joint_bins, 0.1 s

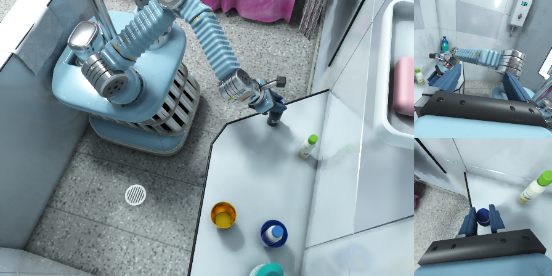R joints -56 72 -95 105 -75 -71 -93, 639 -135 121, 60 35 -71, 51 -86 0, 29. L joints 16 6 10 106 61 95 67, 403 110 367, -17 -98 -7, -99 17 0, 94. Torso joints 192. Camera 585 -676 955, -15 39 -91, 96 29 -3

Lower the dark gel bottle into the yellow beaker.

128 127 127 127 127 128 129 0 128 128 128 128 128 128 128 255 128
